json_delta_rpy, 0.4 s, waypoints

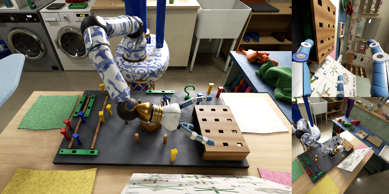R 613 266 164, -2 96 -26, 41 24 88, 142, tips 0 -82 147, 71 41 147, -71 41 147. Base. Camera 966 90 614, -73 -2 -69, -2 100 -1

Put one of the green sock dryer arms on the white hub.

{"arm": {"position": {"x": 12.7, "y": 19.1, "z": -14.1}, "rotation": {"roll": 4.9, "pitch": 1.5, "yaw": -0.9}, "thumb": {"thumb_x": 0.0, "thumb_y": 0.1, "thumb_z": 0.0}, "middle": {"middle_x": 0.1, "middle_y": -0.1, "middle_z": 0.1}}, "base": {"forward": 0.2, "left": -0.1, "turn_left": 0.0}}
